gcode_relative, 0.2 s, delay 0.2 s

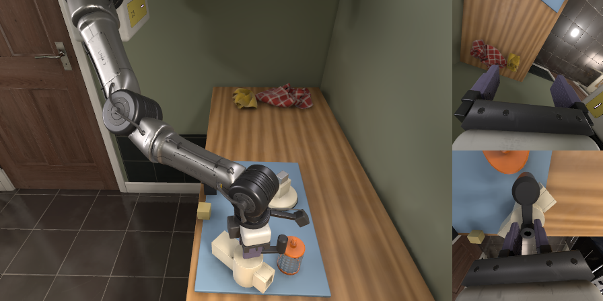R 458 -698 130, 1 0 -100, 20 -98 1, 25. L 496 1 560, -2 -16 -99, -96 -28 7, 94. Camera 412 -1063 679, -1 79 -61, 100 2 0

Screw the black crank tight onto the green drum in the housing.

T1 G91 G1 X0.9 Y-1.7 Z4.7 A-0.3 B-0.3 C-7.2 S0.0
